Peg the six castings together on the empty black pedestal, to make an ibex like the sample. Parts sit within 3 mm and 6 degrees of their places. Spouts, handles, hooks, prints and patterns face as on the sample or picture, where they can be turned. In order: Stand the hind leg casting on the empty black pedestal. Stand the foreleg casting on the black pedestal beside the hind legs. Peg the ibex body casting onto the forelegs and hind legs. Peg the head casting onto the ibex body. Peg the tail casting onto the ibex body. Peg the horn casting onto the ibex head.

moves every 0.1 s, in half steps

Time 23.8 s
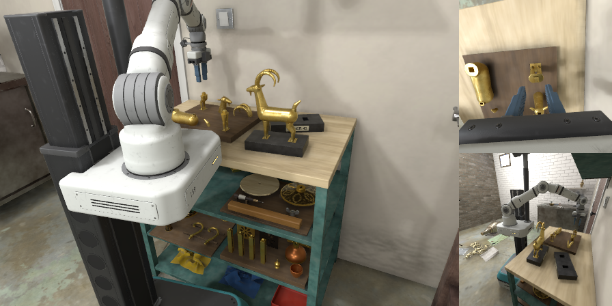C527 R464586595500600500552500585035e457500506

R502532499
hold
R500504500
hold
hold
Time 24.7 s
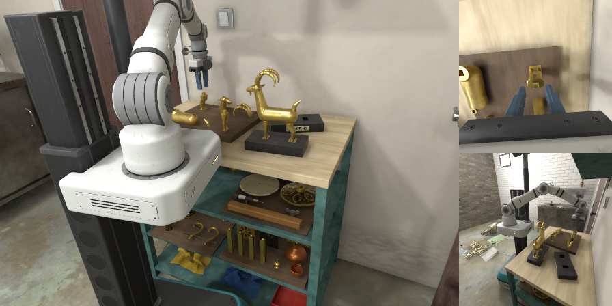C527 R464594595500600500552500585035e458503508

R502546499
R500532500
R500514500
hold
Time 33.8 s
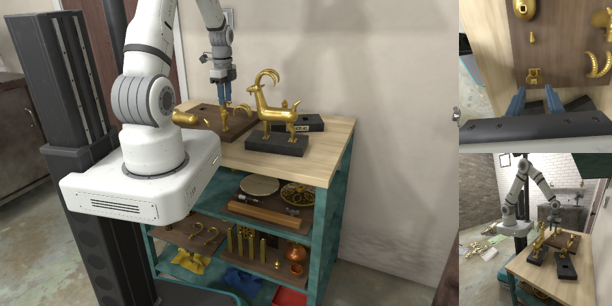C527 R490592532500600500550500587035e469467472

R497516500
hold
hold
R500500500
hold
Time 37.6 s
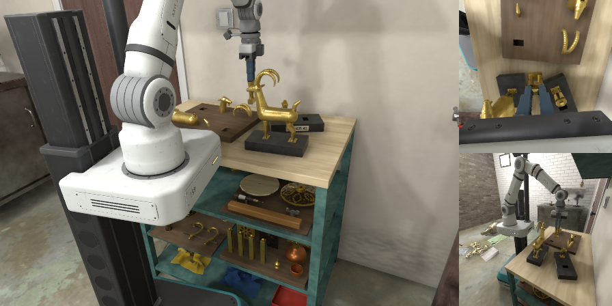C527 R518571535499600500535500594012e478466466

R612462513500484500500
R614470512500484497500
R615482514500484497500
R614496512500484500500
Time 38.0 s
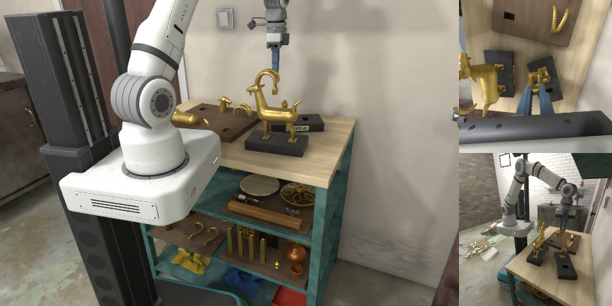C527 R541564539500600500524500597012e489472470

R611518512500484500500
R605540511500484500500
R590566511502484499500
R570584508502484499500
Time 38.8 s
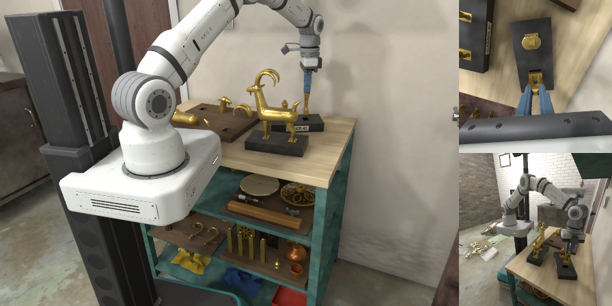C527 R568589542500600499504501600012e509496480

R499518498
hold
hold
hold
hold
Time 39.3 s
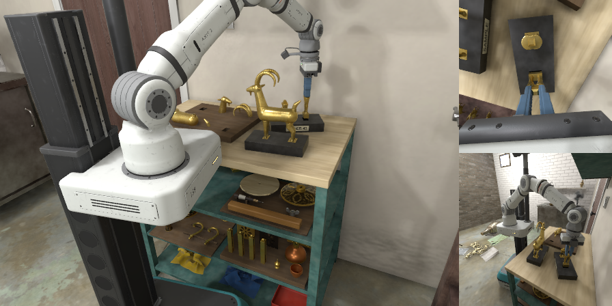C527 R568591542500600499504501600012e510497481

R500502500503498500500
R500506500
R500510500
R500512500
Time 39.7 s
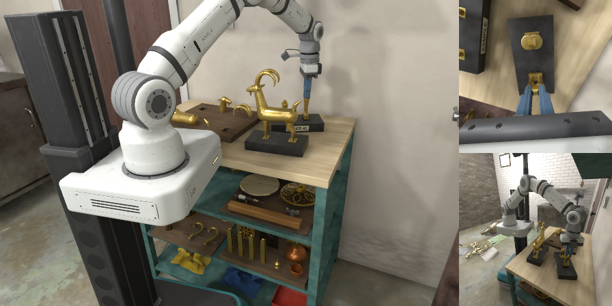C527 R568593542500600500503500600012e510497481

R500516500
R499520498
R500528500
R501536502
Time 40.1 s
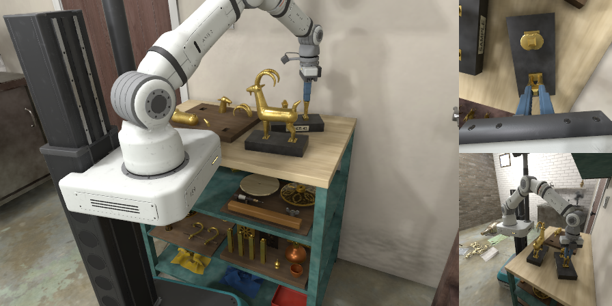C527 R568596542500600500503500600012e510498481

R501538502
R502536503
R501530502
R501528502
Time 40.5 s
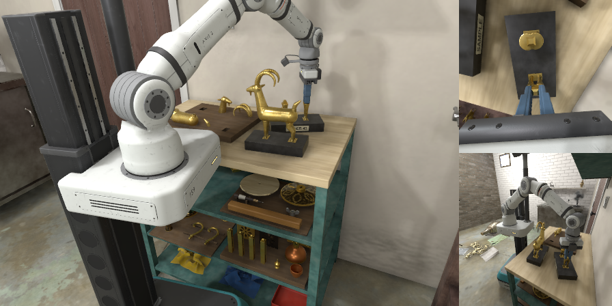C527 R568597542500600500503500600012e511500482

R500516500
R500506500
R499502498
hold
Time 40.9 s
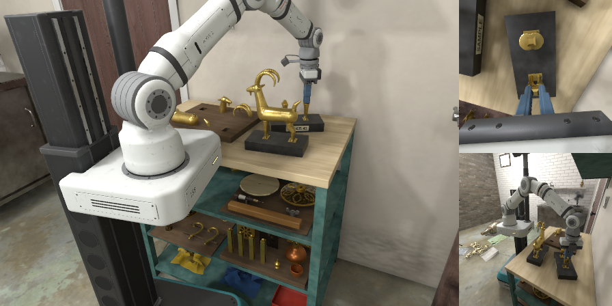C527 R568597542500600500503500600012e511499482

hold
R500504500500500500518
hold
hold
hold
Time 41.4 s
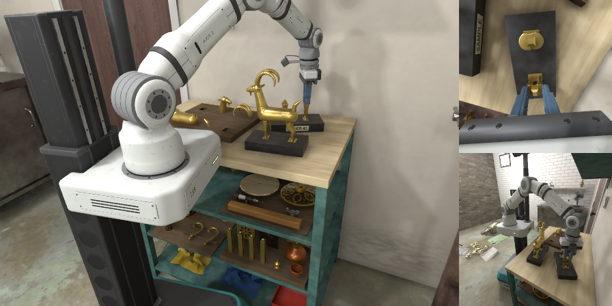C527 R568598542500600500503500600028e511499482

R499500498
hold
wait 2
R500488500500500500540
R496476501500498500540
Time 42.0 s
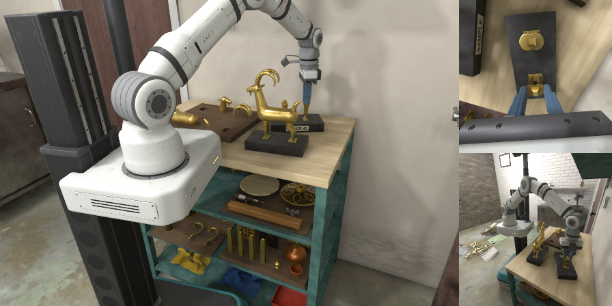C527 R568597542500600500503500600030e511499481

R480466503500486500540
R461468505500472500538
R445472508500462500500
R435480508500460500500
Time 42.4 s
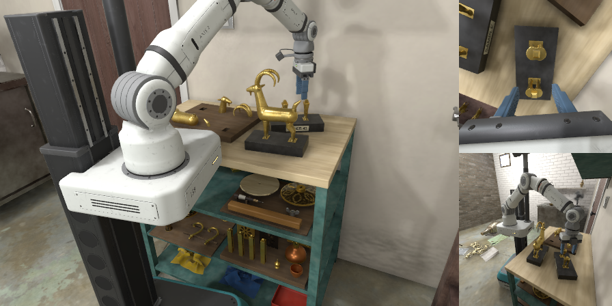C527 R562591543500600500487500599063e506493480

R431486509500460500500
R429490510500460500500
R431492509500460500500
R431494509498460501500
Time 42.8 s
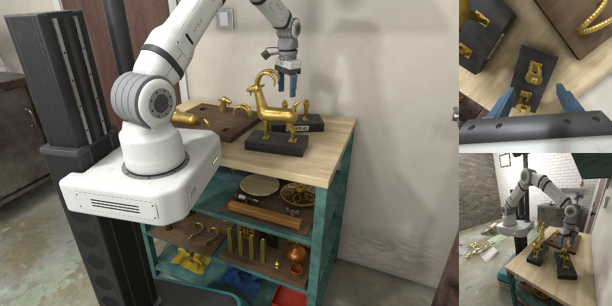C527 R548589544500600500460500592074e498486480

R431494509498460501500
R431496509500460500500
R431496509500460500500
R431498509500460500500
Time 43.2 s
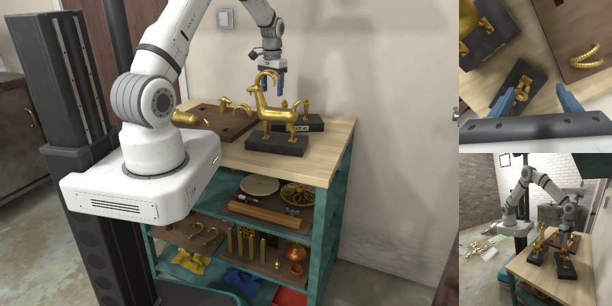C527 R534588546500600500436500577074e491481480

R431498509500460500500
R429500510500460500500
R431498509500460500500
R431500509498460501500
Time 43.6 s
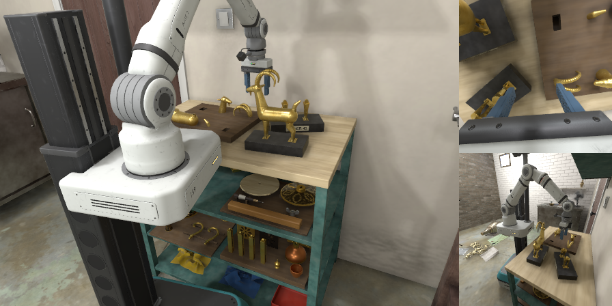C527 R520588548501600500417500556074e483477480

R431500509500458500500
R429502510501458502500
R429504507501460502500
R431504509498462501500
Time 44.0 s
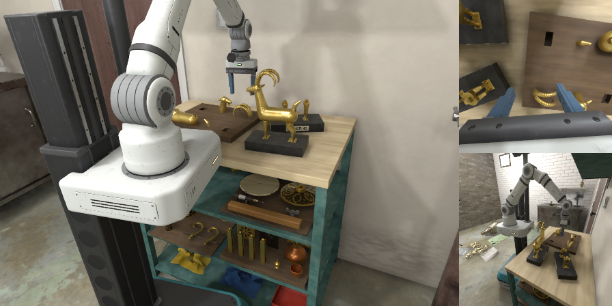C527 R506589549500600500405500530074e477475480

R431502509500460500500
R431504509500460500500
R431504509500460500500
R431506509500460500500
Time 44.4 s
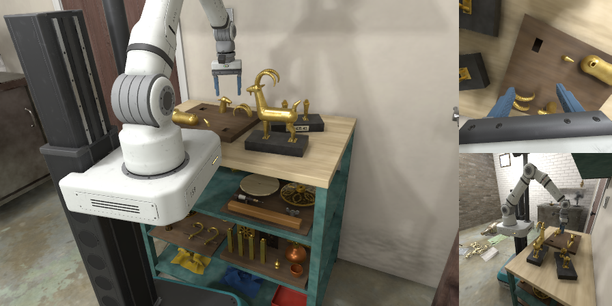C527 R492589551500600500400500502074e470474481

R429506510500460500500
R431506509500460500500
R431508509498460501500
R432508508498460501500
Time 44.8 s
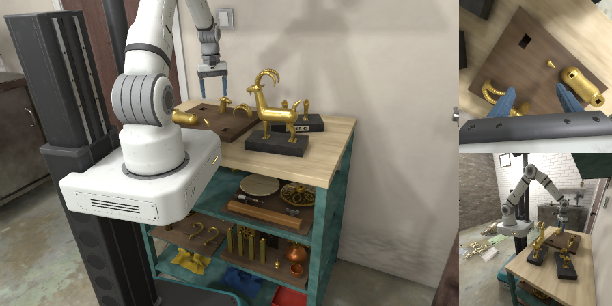C527 R478591552500600500403500474074e464473482

R431510509501460502500
R431510509501460502500
R431514509500460500500
R433516509500460500500
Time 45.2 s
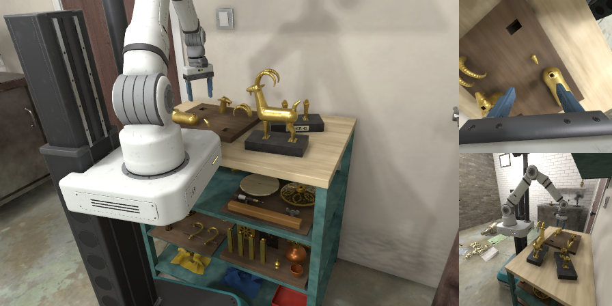C527 R464593554500600500414500449074e457474484

R433518509500460500500
R435520508500460500500
R439526507500460500500
R448530508501464502500
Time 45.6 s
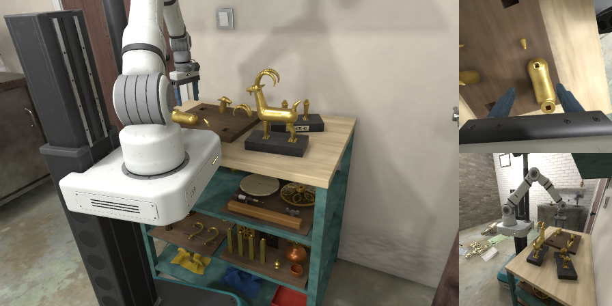C527 R451597555501600500432500427074e451476487

R465530504501472502500
R483524501500482500500
R494512499500492500500
hold
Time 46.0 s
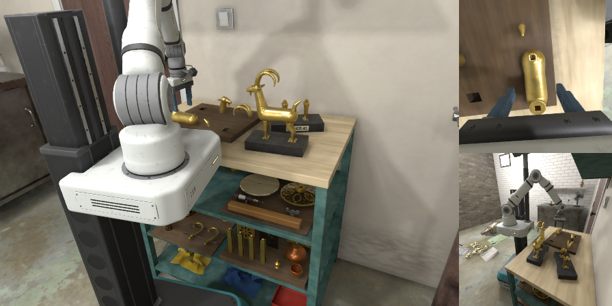C527 R446602556500600500443500418074e448479490

hold
hold
R500500500
R500504500
R500512500
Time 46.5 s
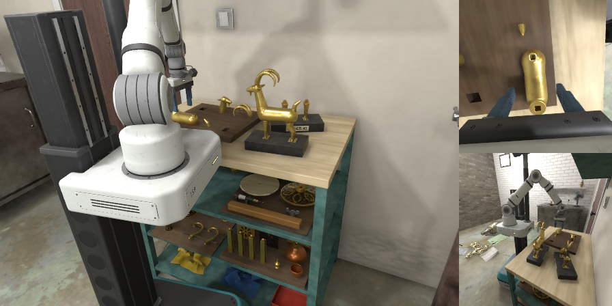C527 R446603556500600500443500418074e448479490

R500526500
R500540500
R500548500
R502548499
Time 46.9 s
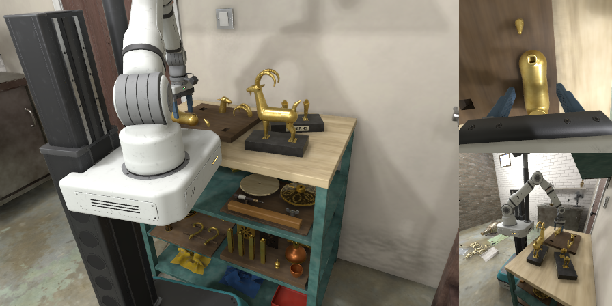C527 R446611556500600500443500418074e448482494

R500538500
R500528500
R500516500
hold
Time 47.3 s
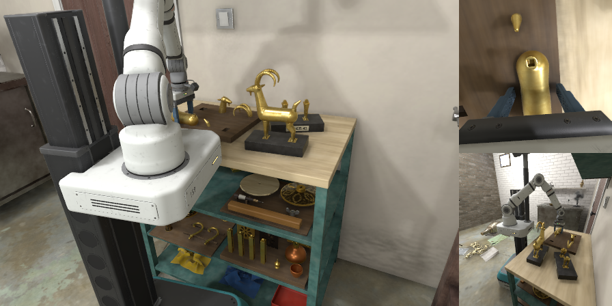C527 R446616556500600500443500418074e448486497

hold
hold
R500498500500500500462
hold
hold
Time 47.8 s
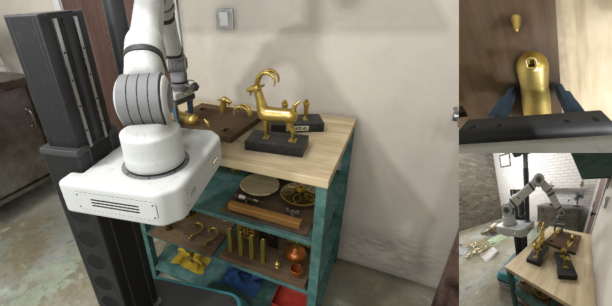C527 R446616556500600500443500418068e448486497

R500500500
hold
hold
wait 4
R500490500500502500500
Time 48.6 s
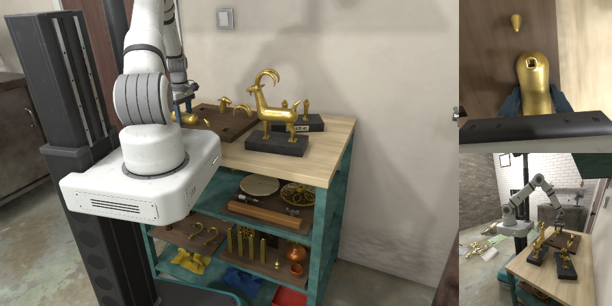C527 R446616556500600500443500418052e448486497

R503478500500508500500
R513460500500518500500
R525448496500530500500
R538442496500536500500
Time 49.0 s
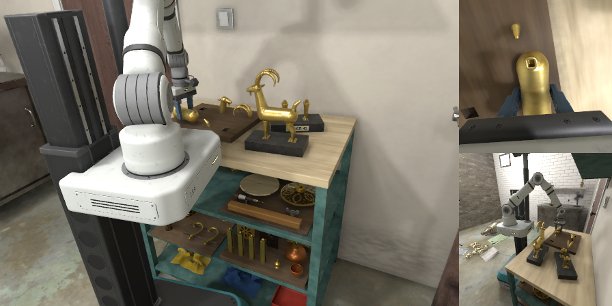C527 R448610555500600500434500425052e450482494

R548448493500540500500
R556456494500540500500
R558464493500540500500
R559466491500540500500
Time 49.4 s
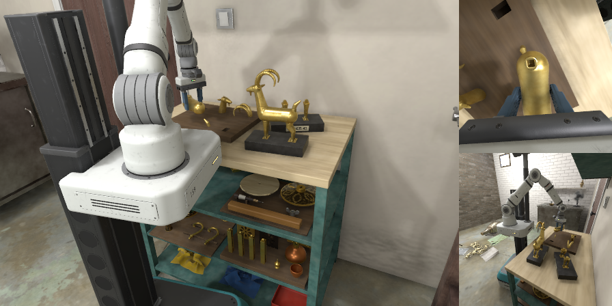C527 R459601554500600499416500446052e455478489

R561468490500540500500
R562470492500540500500
R562474492500540500500
R562476492500540500500
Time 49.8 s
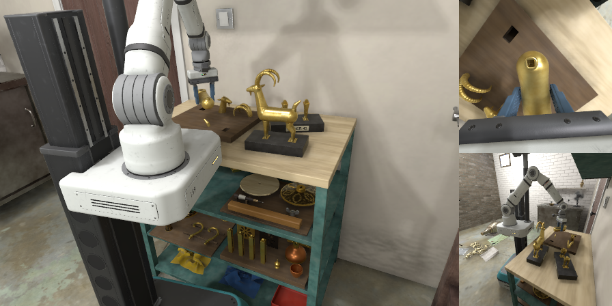C527 R471596553500600499404500472052e461475486

R564476491502540499500
R565476492502540499500
R565478492500540500500
R565480492500540500500
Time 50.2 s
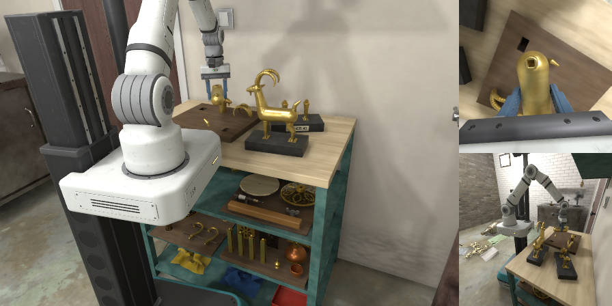C527 R484592551500600500400500500052e467474483

R565482489500540500500
R565482489500538500500
R565482489500538500500
R567484491500540500500
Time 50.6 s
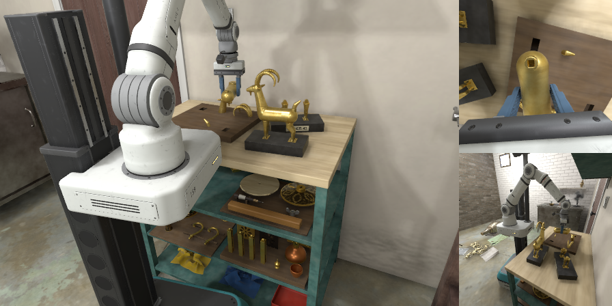C527 R497589550499600499404500527052e473474481

R567484491502540499500
R567484491502540499500
R564486491499540498500
R565488492500540500500
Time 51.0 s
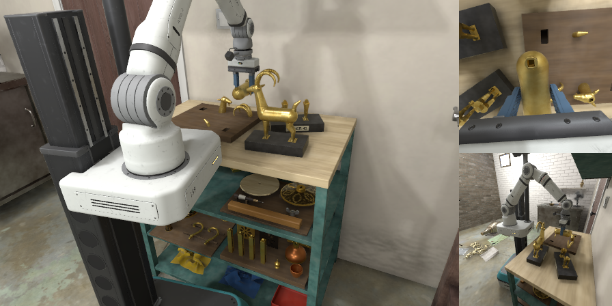C527 R511587548500600500415500553052e479475480

R567488491500540500500
R568488490502540499500
R565490489499540498500
R565492492500540500500
